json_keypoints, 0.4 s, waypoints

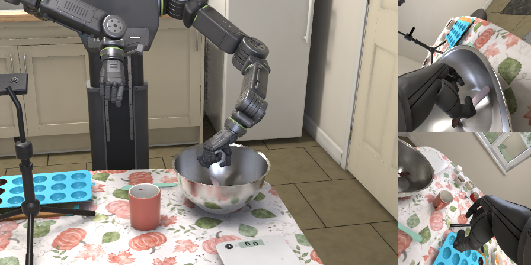R 507 -29 260, 1 -7 -100, 100 -1 1, 17, tips 14 19 90, 14 60 90, 5 37 62, -8 34 55, -18 33 50. L 566 227 80, 15 -1 -99, -1 100 -1, 16, tips 14 -19 91, 14 -59 92, 5 -37 60, -8 -35 53, -18 -33 49. Camera 1895 -89 772, -90 18 -39, 19 98 1
{"right": {"points": [506.6, -21.1, 379.4, 488.7, -29.1, 259.5, 526.0, -29.4, 259.8], "thumb": [13.7, 18.5, 89.8], "index": [14.0, 60.1, 90.3], "middle": [5.3, 36.8, 61.5], "ring": [-8.3, 33.7, 55.2], "little": [-17.7, 32.9, 49.8]}, "left": {"points": [548.1, 227.9, 198.3, 565.5, 244.5, 79.4, 566.0, 208.7, 79.9], "thumb": [14.1, -19.5, 90.8], "index": [14.0, -59.0, 91.6], "middle": [5.5, -36.8, 60.4], "ring": [-8.1, -34.7, 53.0], "little": [-18.2, -32.7, 48.7]}}

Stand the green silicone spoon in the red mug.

{"right": {"points": [487.9, 52.6, 284.1, 477.1, 40.7, 164.5, 502.2, 40.8, 164.8], "thumb": [14.5, 30.7, 86.5], "index": [15.9, 45.6, 85.6], "middle": [5.3, 36.7, 59.8], "ring": [-8.3, 33.6, 53.1], "little": [-17.5, 32.5, 48.2]}, "left": {"points": [536.1, 227.8, 293.6, 553.2, 244.2, 174.6, 553.6, 208.3, 175.2], "thumb": [14.0, -19.6, 90.8], "index": [14.4, -58.8, 91.6], "middle": [5.5, -36.7, 61.8], "ring": [-8.1, -34.7, 55.1], "little": [-18.0, -33.1, 49.2]}}
